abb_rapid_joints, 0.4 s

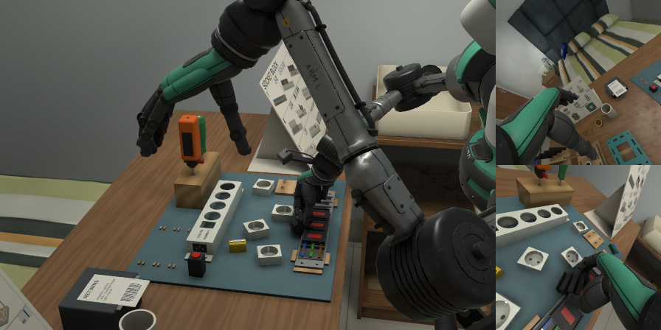R joints 60 52 -80 121 37 -103 139, 418 -202 53, 11 16 -98, 35 -93 -12, 38, tips 15 20 124, 23 74 126, 7 73 125, -10 41 57, -21 40 52. L joints 94 57 -44 98 72 -105 31, 497 299 462, 0 0 -100, -100 0 0, 96, tips 15 12 123, 21 -106 124, 4 -106 125, -13 -107 122, -28 -104 102. Torso joints 299. Base. Camera 287 948 775, 20 -87 -45, -98 -20 -3
T_ROB_R: MoveAbsJ [59.8,52.2,-79.7,121.2,37.2,-103.1,138.9], vmax, fine, tool0;
T_ROB_R: g_MoveTo 38.2;
T_ROB_R: Set_thumb [15.0,20.4,124.3];
T_ROB_R: Set_index [23.4,73.8,125.6];
T_ROB_R: Set_middle [6.5,73.3,125.3];
T_ROB_R: Set_ring [-9.7,41.0,57.4];
T_ROB_R: Set_little [-21.2,40.1,52.2];
T_ROB_L: MoveAbsJ [93.6,56.6,-43.6,98.1,71.9,-105.2,31.0], vmax, fine, tool0;
T_ROB_L: g_MoveTo 96.0;
T_ROB_L: Set_thumb [15.1,12.0,123.1];
T_ROB_L: Set_index [21.1,-105.7,124.2];
T_ROB_L: Set_middle [4.0,-106.2,125.3];
T_ROB_L: Set_ring [-12.5,-106.9,121.6];
T_ROB_L: Set_little [-28.1,-104.4,102.2];
Set_torso [299.0];
Set_base [0.0,0.0,0.0];

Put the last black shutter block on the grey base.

T_ROB_R: MoveAbsJ [62.9,51.1,-79.0,120.6,40.2,-104.6,130.3], vmax, fine, tool0;
T_ROB_R: g_MoveTo 23.3;
T_ROB_R: Set_thumb [17.1,48.4,116.3];
T_ROB_R: Set_index [21.9,58.1,122.2];
T_ROB_R: Set_middle [5.4,58.7,121.0];
T_ROB_R: Set_ring [-9.8,41.6,56.8];
T_ROB_R: Set_little [-21.2,41.0,51.3];
T_ROB_L: MoveAbsJ [93.5,56.6,-43.7,98.0,71.8,-105.2,31.0], vmax, fine, tool0;
Set_base [0.0,0.1,0.0];
